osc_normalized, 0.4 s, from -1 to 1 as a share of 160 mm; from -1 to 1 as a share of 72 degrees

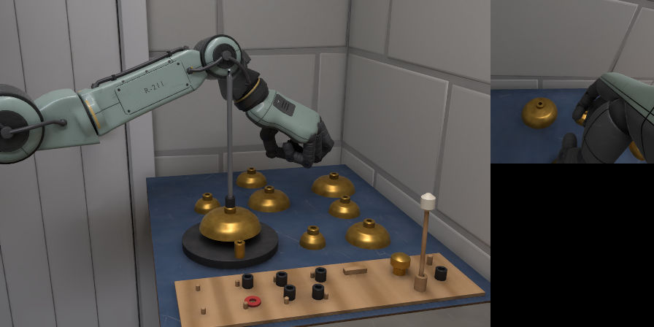R 762 138 86, 21 35 -91, 85 -53 -1, 14, tips 23 33 129, 23 79 131, 8 53 90, -13 49 80. Base. Camera 410 -749 400, 26 91 -32, 96 -27 0

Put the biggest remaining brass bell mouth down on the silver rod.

[0.432, 0.126, -0.129, 0.006, -0.006, 0.029, 0.77, 0.000, 0.000, 0.000, 0.000, 0.000, 0.000, 0.000, 0.000, 0.000, 0.000, 0.000, 0.000, 0.000, 0.000, 0.000]
